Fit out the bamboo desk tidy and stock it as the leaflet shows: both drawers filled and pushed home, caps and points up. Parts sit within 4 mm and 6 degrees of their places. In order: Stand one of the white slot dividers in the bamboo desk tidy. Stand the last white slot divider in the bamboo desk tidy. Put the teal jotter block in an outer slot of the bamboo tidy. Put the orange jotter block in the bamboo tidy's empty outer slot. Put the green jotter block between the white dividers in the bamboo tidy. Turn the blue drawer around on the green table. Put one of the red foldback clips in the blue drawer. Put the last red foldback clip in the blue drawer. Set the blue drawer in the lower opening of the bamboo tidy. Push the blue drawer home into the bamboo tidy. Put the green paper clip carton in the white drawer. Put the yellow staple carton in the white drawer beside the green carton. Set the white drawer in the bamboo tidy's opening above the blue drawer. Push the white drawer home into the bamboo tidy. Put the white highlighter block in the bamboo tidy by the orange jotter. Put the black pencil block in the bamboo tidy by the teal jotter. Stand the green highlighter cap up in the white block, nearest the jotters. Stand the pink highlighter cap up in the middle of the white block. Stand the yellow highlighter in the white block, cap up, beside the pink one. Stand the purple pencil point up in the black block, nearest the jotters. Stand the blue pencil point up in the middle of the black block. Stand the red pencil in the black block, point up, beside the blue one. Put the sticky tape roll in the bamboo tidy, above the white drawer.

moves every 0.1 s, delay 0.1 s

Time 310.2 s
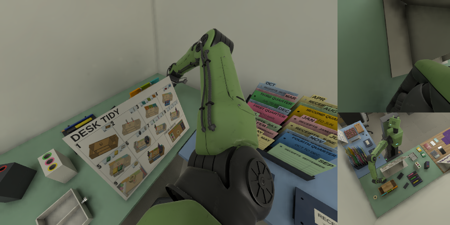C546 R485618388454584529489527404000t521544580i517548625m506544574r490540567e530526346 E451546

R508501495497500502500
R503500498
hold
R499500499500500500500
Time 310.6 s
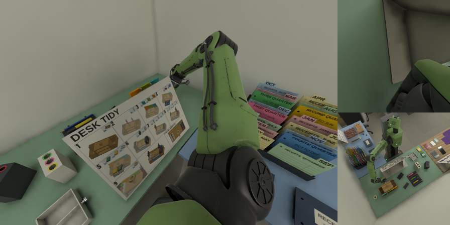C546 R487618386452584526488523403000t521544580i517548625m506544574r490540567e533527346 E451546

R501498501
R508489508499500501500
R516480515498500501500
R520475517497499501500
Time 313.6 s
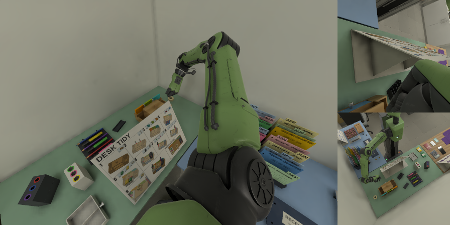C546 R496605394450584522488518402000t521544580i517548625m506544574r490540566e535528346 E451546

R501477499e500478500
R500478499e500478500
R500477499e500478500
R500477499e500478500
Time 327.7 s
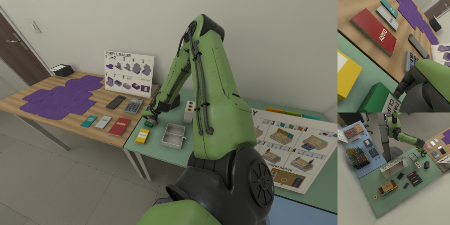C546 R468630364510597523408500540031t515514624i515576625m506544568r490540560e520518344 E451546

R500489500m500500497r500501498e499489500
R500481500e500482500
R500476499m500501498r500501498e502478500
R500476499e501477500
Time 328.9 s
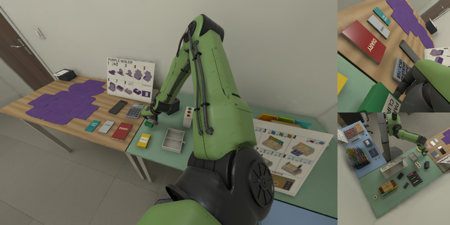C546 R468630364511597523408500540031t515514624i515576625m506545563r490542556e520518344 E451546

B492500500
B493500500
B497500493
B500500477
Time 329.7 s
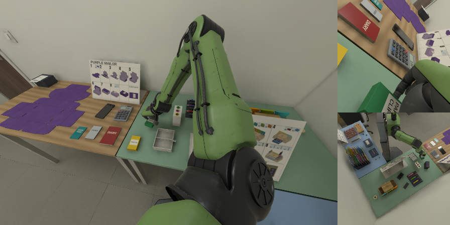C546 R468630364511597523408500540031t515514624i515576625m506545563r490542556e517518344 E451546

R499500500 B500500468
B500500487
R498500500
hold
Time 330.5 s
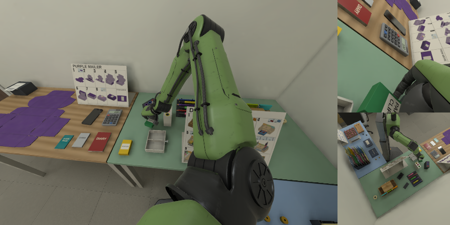C546 R468630364511597523408500540031t515514624i515576625m506545563r490542556e520518344 E451546

R497489504500489499500t499512498i502488498m500500499r500501500
R498485503500482499500
R498483501500476499500
R499485496499472499500
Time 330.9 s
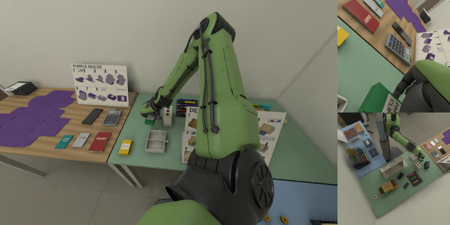C546 R467625365507597525402502520031t514514624i515576625m506545563r490543556e527517343 E451546

R501490491499471499500
R503495486500471500500
R504498483500471500500
R505500482500472500500t502512499
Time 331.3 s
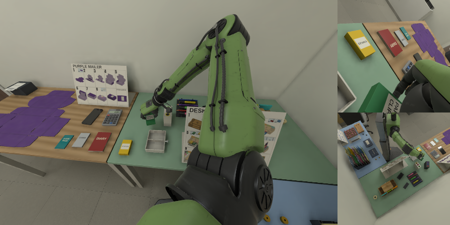C546 R467622361496597525403502476031t513514624i516576625m506545562r490543556e537518342 E451546

R506502481500472499500
R508505481499471499500
R510506482499471500500
R511507483500471500500
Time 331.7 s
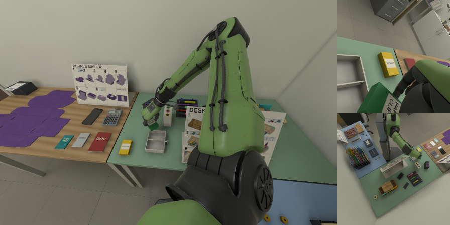C546 R470623353488597522419503442032t514514624i516576625m506545562r490543556e537520343 E451546

R511508485500471500500
R511509487499471500500
R511510489499472500500
R511510492500472501500
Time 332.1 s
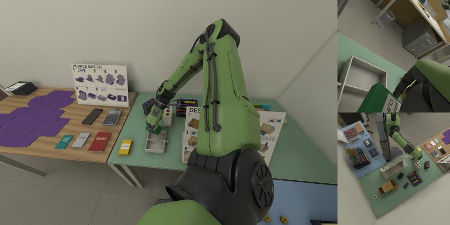C546 R475627346478597513457502410032t515514624i516576625m506545562r490543556e532521344 E451546

R509510495500473501500
R506508497500479500500
R504506498499486500500
R502503499500493500500
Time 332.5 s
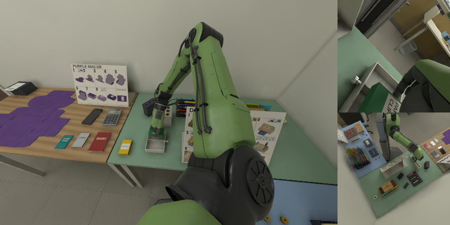C546 R478631343474596503491501400032t515514624i516576625m506545562r490543556e521522345 E451546

R501500499500498500500
R500499500
hold
hold
Rt502513499
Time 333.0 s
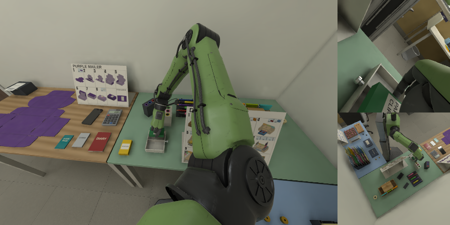C546 R478631343474596502495500400032t515514624i516576625m506545562r490543556e519523346 E451546

R499499500
R499496500500502499500
R499496500
R499498499500501499500
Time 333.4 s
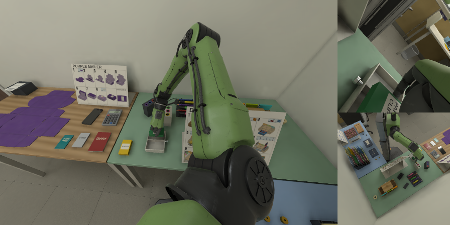C546 R478630343474597502493500400031t516514624i516576625m506545562r490543556e519522345 E451546

R500499499
hold
hold
R501502500
R500508500e500509500
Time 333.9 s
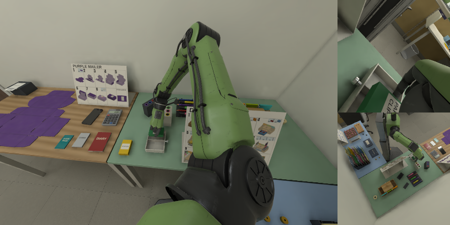C546 R478630343475597502493500400031t516514624i516576625m506545562r490543556e519522345 E451546

R500515500e500516500
R499516500e500518500
R499511500e500513500
R500504500
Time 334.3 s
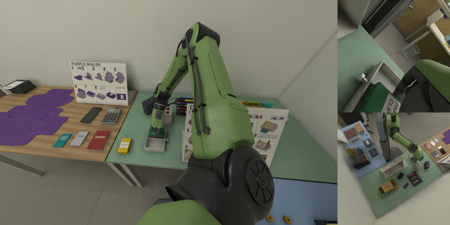C546 R478631343475597502493500400031t516514624i516576625m506545562r490543556e519522345 E451546

hold
hold
hold
Rt500511499i500490499
Rt500504500i500496500
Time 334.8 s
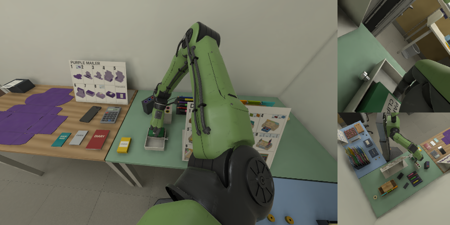C546 R478630343475597502493500400031t516514624i516576625m506545562r490543556e519522345 E451546

Rt500499500i500501500
Rt500498500i501501500
Rt500497500i500503500
Rt500496500i500504500
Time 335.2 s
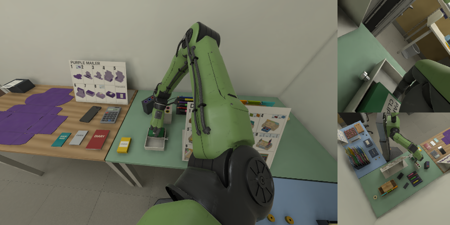C546 R478630343475597502493500400034t516512625i515578625m506545562r490543556e519522345 E451546

Ri500505500m500499504r500498504
Rt500499500i500504500m500498507r500499505
Rm500498508r500499505
Rm500500507r500499506
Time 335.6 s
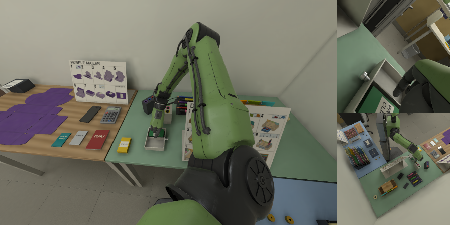C546 R478630343475597502493500400039t515509625i515582625m506544564r490542558e519522345 E451546

Rm500501505
Rr500499504
hold
Rm500500501
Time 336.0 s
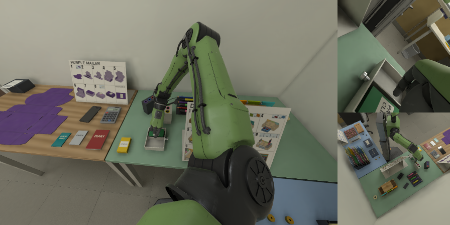C546 R478630343475597502493500400039t515510625i515583626m506544574r490540565e519522345 E451546

R500498500
R500494500
R500489499e500490500
R500485499e500486500
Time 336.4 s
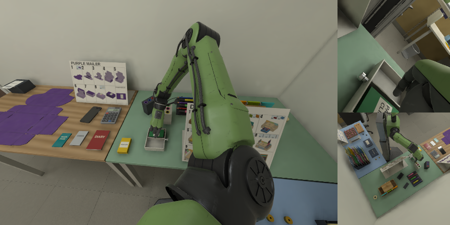C546 R478630343475597502493500400039t515510625i515583626m506544574r490540566e519523345 E451546

R500481500e500481500
R500476500e501478500
R500473500e501477499
R501473499e501477500
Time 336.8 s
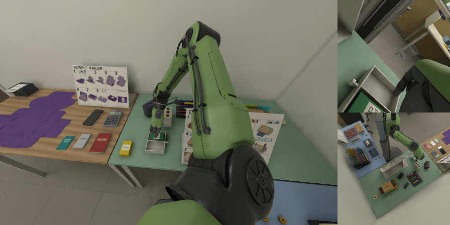C546 R478630343475597502493500400039t515510625i515583626m506544574r490540566e519522345 E451546

R501474499e501478500
R501477500e500478500
R501477500e500478500
R501477500e500478500
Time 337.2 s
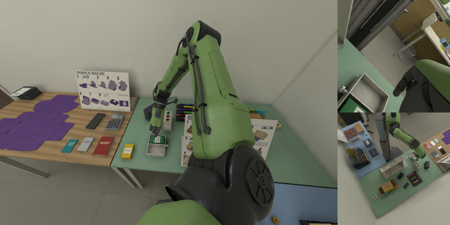C546 R478629343475597501493499400039t515510625i515583626m506544574r490540566e519521345 E451546

R501477499e500478500
R502477499e500479500
R502477499e500479500
R501477500e500478500
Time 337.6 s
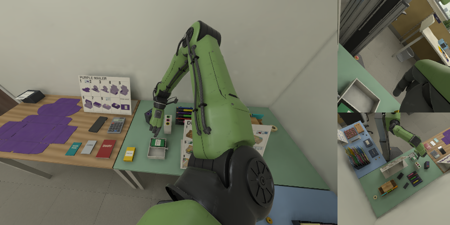C546 R478629343475597501493499400039t515510625i515583626m506544574r490540566e519521345 E451546

R501476500e500478500
R501477500e500478500
R501477499e500478500
R501477499e500478500
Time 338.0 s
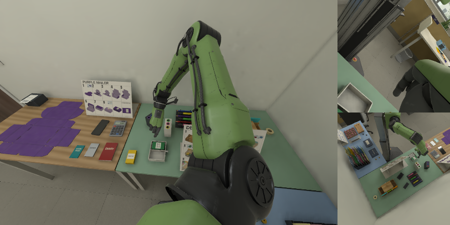C546 R478629343475597501493499400039t515510625i515583626m506544574r490540566e519523345 E451546

R501477500e500478500
R501477500e500479500
R501476499e500478500
R501477499e500479500
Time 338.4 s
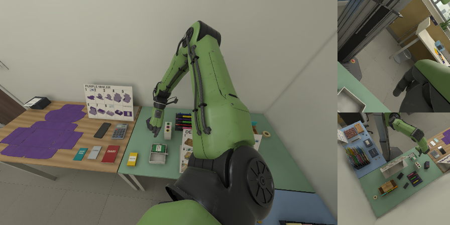C546 R478629343475597501493499400039t515510625i515583626m506544574r490540566e519521345 E451546

R501480499e500480500
R502485500e499482501
R501489500e499489501
hold
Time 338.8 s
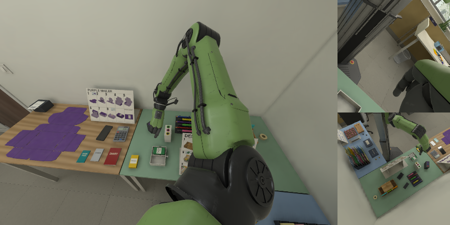C546 R478630343475597502493500400039t515510625i515583626m506544574r490540566e519523345 E451546

hold
hold
hold
hold
B500500503
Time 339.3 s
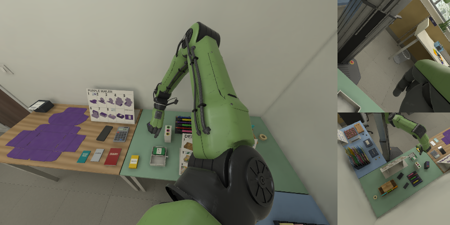C546 R478630343475597502493500400039t515510625i515583626m506544574r490540566e519522345 E451546

B500500510
B500500522
R499499499 B500500533
B500500543
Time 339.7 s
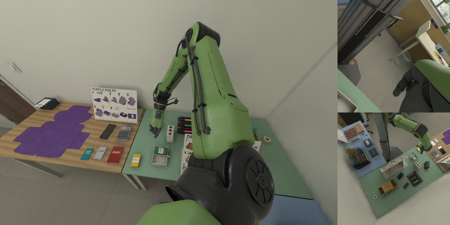C546 R478630343475597502493500400039t515510625i515583626m506544574r490540566e519522345 E451546

B500500552
R499499500500499500500 B500500560
B500500566
B500500571
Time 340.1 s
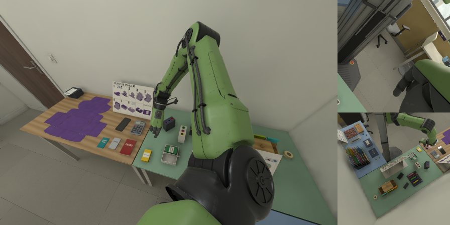C546 R478630343475597502494500400039t515510625i515583626m506544574r490540566e522522345 E451546

B500500575
B500500577
B500500578
B500500578
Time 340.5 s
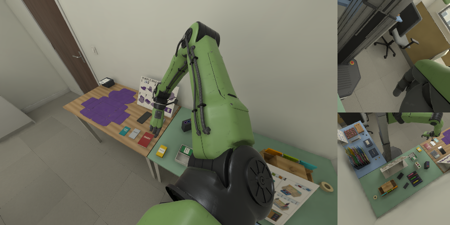C546 R478630343475597502494500400039t515510625i515583626m506544574r490540566e522522345 E451546

B500500576
B500500572
R500500499 B500500566
B500500560
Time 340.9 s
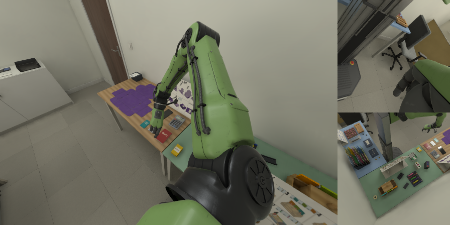C546 R478630343475597502494500400039t515510625i515583626m506544574r490540566e522522345 E451546

B500500552
B500500543
B500500533
B500500523
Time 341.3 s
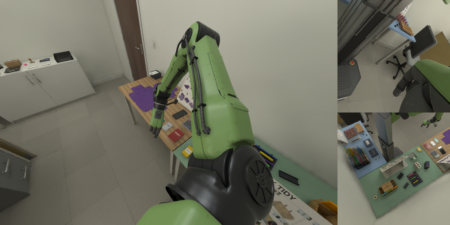C546 R478630343475597502494500400039t515510625i515583626m506544574r490540566e520522345 E451546

R501500500 B500500512
R501500500500501500500
hold
hold
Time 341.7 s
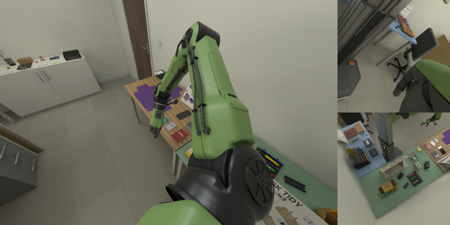C546 R478630343475597502493500400039t515510625i515583626m506544574r490540566e519522345 E451546

hold
hold
hold
R500497500
